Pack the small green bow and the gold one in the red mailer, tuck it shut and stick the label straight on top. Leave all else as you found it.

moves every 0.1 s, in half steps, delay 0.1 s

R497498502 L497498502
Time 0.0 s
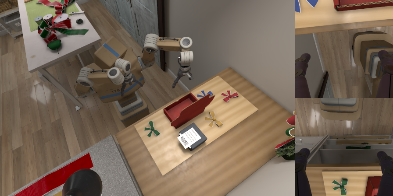C559 R452701387500600500589500545126t500426646i500574647e394655383 L540713403500600500411500455126t500575646i500426647e491648433

R496494501 L497494502
R496486501e502492499 L497484502e507494496
R497474502e501480502 L497472502e507484493
R497464502e501466504 L497462502e508474490
R497454502499500498500e501458504 L497454502e511466495
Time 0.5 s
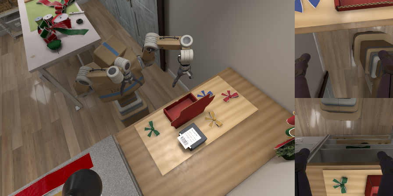C559 R452697387500600500589500545126t500426646i500574647e394651384 L540708403500600500411500455126t500575646i500426647e492645433

R496446501e498454504 L498444501e514458503
R497438502e495452503 L498438501e519454514
R497442502e496452505 L496442501e514454510
R497446502e497452507 L496446501e510456508
R497452499e497452507 L496450501e507458503
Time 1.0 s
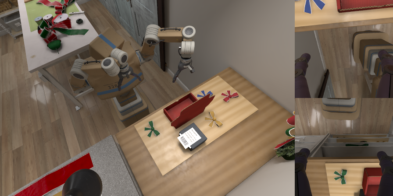C559 R452683387500600500589500545126t500426646i500574647e392638386 L540694403500600500411500455126t500575646i500426647e494633435

R497452499e497452507 L498450501e507458503
R496454501e497452507 L498452501e506458501
R496452501e497452507 L498452501e507458503
R497450502e499454506 L497452502e507458503
R498450501e499456503 L497452502e507458503
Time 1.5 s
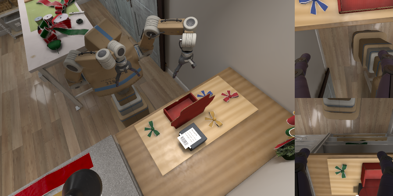C559 R452671387500600500589500545126t500426646i500574647e391625388 L540682403500600500411500455126t500575646i500426647e495621436

R497454499e501458502 L496452501e506458501
R496456501e501456502 L497454499e504460499
R496452501500500500500e499454503 L497450499e508458502
R497450502e499452506 L497450502e507456500
R497450502e499454503 L497450502e507456503
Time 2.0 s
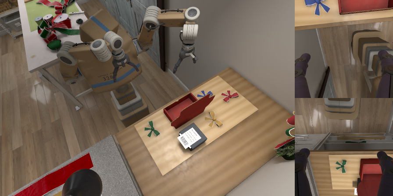C559 R452659387500600500589500545126t500426646i500574647e390613390 L540670403500600500411500455126t500575646i500426647e496609437

R496452501e501456502 L497454502e506458501
R497456499e501456502 L497456499e503460498
R497464499e502454506 L497464499e498462489
R496476501e502466506 L496474501e497472488
R496486501e503484501 L497484502e500486493
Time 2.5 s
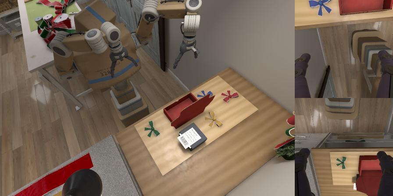C559 R452650386500600500589500545126t500426646i500574647e390601391 L540661403500600500411500455126t500575646i500426647e495599436

Re502500496 L497494502e504498499
Le506502501
R497496502
R495496503500500500500
Rt500502500i500498500 Lt500498500i500503500
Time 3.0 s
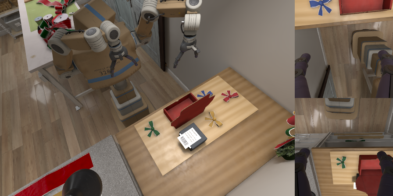C559 R452650387500600500589500545126t500426646i500574647e390600392 L540661403500600500411500455126t500574646i500426647e495598436

R492504496506508501500t500512500i500488500 L500492493495500496500t500488500i500512500
R487514487511520502500e499508472 L506486480490500492500t500488500i500512500e495498503
R480524480517532503500t500510499i500489499e497512459 L512480463482500488500t500490500i500511500e490500499
R477532477522540505500t500507499i500490499e495514453 L517474453477500484500t500493500i500511500e487502492
R475536473522544505500t500506500i500489500e493512452 L521472445473500482500t500494500i500511500
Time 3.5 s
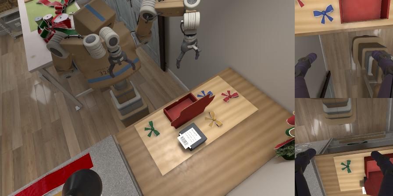C559 R449654383499599511596498527102t500440646i500558647e388602385 L543658396507599490411502454102t500560646i500441647e492598435

R472538473523546506500t500506500i500488500e486504464 L523470444472500483500t500495500i500511500
R472538475520546506500t500506500i500487500e469488482 L523470444471500481500t500494500i500511500
R471540474518546505500t500507500i500488500e459480489 L523470444472500480500t500493500i500511500
R470542472515546505500t500508500i500488500e457484483 L521472445472500480500t500492500i500511500
R470540469515548505500t500508500i500488500e462492475 L522472442471500481500t500492500i500512500
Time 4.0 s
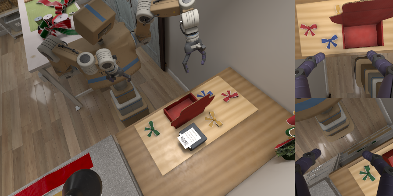C559 R443665376502596529599502486074t500450646i500541647e380599380 L550651380522592467412505454075t500550646i500458647e487599432

R471542471513550506500t500508500i500495500e464496471 L524472441471500481500t500492500i500505500
R471542471511550505500t500508500i500495500e467500471 L524472441471500481500t500492500i500505500
R470542472507550507500t500509500e468502473 L525472443472500480500t500492500i500504500
R469542470505550508500t500501500i500496500e468504473 L525472443470500479500t500493500i500502500
R470542472505550508500t500509499i500483497e471504474 L522472442470500479500t500492499i500515497
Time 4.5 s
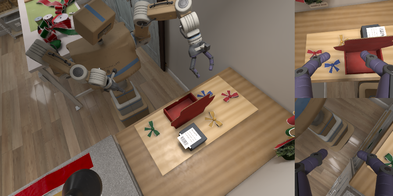C559 R436677369511593536583511445054t500462646i500533647e371599373 L558644364536576446412508452055t500538647i500466647e484601428

R471542474503550508500t500505500i500499500e475504476 L523474444471500481500i500502500
R472544473501552509500e474506474 L525472443472500480500t500497500
R472542473499550510500i500508501e473512470 L525472443472500480500
R472540473498550511500e473514470 L523474444471500481500i500497500
R471542474496550512500e476516470 L524474441471500481500
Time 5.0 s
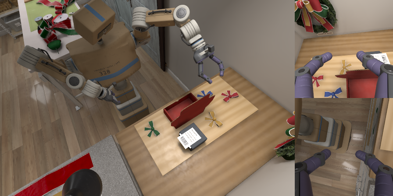C559 R430688361519593531550518415048t500467646i500531646e363601366 L565638349547554430414510450047t500533646i500469647e482605423

R472542475493550512500e480518470 L525474443471500481500
R475540476492548513500e485520469 L525474443471500481500
R475540476491548515500e492522469 L526474442471500481500
R476538478489548517500e500524471 L526474442471500481500
R476538478487548516500e506526472 L526476442471500481500
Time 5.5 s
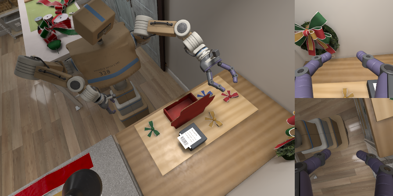C559 R423700354518597517507516401048t500467646i500532646e359606358 L572631333553527420416511448048t500533646i500468647e485611416

R476538478485548514500e511528473 L526474442471498481500
R477536479484546515500e521526477 L525474443471498481500
R479536478482546517500e532520486 L525474443471500481500
R480536480482544517500 L526476445472500480500
R481536482482544517500 L526476449473500482500
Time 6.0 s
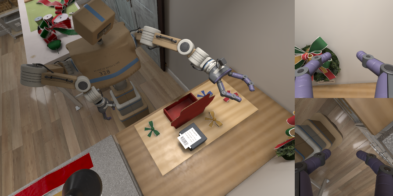C559 R418710347507600498465500406049t500467646i500532646e364611354 L579624317556499417418512445048t500533646i500468647e494623410

R482530483483538514500e543522493 L522478457476500485500e558582479
R484524487484530513500e537524490 L517484467481500489500e558580486
R490512492490518507500 L504492481490500492500
R494504499 L499494496495498496500
hold
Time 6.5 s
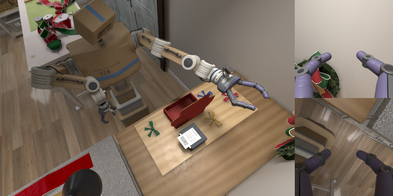C559 R415715343497599487445487417049t500467646i500532646e371614353 L583621309555483418419512443048t500533646i500468647e504636407

hold
hold
hold
hold
R498496504
hold
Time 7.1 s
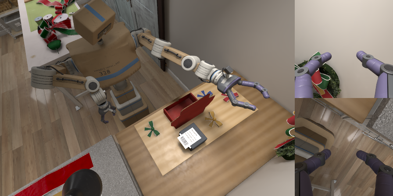C559 R414716344497599487446487417049t500467646i500532646e371614353 L583621309555483418419512443048t500533646i500468647e504636407

hold
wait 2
L497496507501500497500
L498492508501500494500
L500486512503498491500
L503480515505496485500
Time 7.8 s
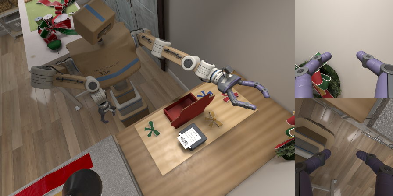C559 R414715344497599487446487417049t500467646i500532646e370614353 L584620309555482418419514443048t500533646i500468647e504636407

L505474518508494480500
L506470520511494476500
L506464520512492471500
L505460523514490467500
L504456524518490462500
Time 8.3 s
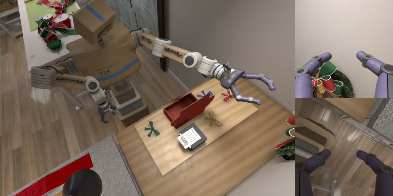C559 R414715344497599487446487417049t500467646i500532646e370614353 L586613312555478420428535440048t500533646i500468647e505635408

L502450525520490458500e515508505
L499448524521488455500
L494446520524486449500
L487440520526484445500
L483442518529484443500
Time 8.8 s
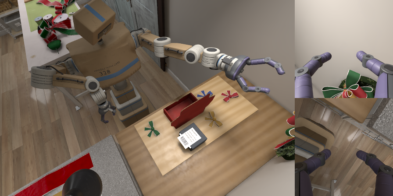C559 R414715344497599487446487417049t500467646i500532646e370614353 L587600317554471421456571445048t500533646i500468647e507635409

L477444515533484440500e513502506
L471448510535484436500e513504506
L463454503536484435500e511502505
L460456500538482434500e509498506
L456464495542480429500e508498504
